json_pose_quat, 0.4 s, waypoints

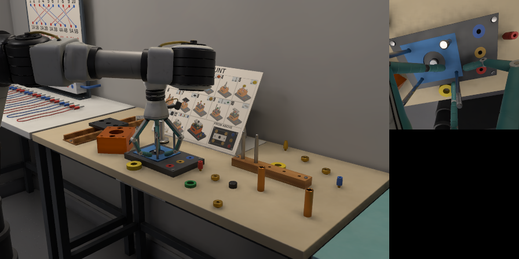R 365 -390 14, 0 -1 -100, -93 -37 1, 45, tips 0 -28 167, 25 15 167, -25 14 167. Base. Camera -829 -868 532, 91 27 -31, 28 -96 -1
{"arm": {"position": [0.365, -0.390, 0.014], "rotation": [0.006, 0.827, -0.563, 0.001], "gripper": 0.045, "thumb": [0.000, -0.028, 0.167], "index": [0.025, 0.015, 0.167], "middle": [-0.025, 0.014, 0.167]}, "base": [0.000, 0.000, 0.000]}

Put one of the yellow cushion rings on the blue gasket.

{"arm": {"position": [0.365, -0.389, 0.131], "rotation": [0.001, 0.829, -0.560, 0.000], "gripper": 0.044, "index": [0.025, 0.014, 0.167]}}
